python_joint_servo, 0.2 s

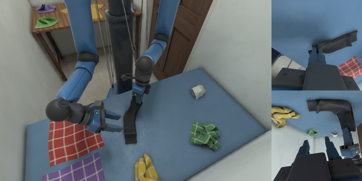R joints 23 9 97 54 -106 87, 503 -204 924, 20 76 -62, -98 13 -16, 48. L joints -42 3 105 0 -99 85, 381 -59 846, 11 -11 -99, 68 -72 16, 5. Torso joints 699. Base. Camera 736 -228 1444, -56 23 -79, 36 93 2
right.servo_j([0.394, 0.159, 1.690, 0.939, -1.848, 1.511])
right.gripper.move(0.048)
left.servo_j([-0.734, 0.061, 1.824, 0.006, -1.728, 1.492])
left.gripper.move(0.005)
torso.move(0.699)
base.move(0.000, 0.000, 0.000)

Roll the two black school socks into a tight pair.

right.servo_j([0.411, 0.146, 1.705, 1.052, -1.853, 1.452])
right.gripper.move(0.052)
left.servo_j([-0.713, 0.055, 1.896, -0.006, -1.732, 1.573])
left.gripper.move(0.000)
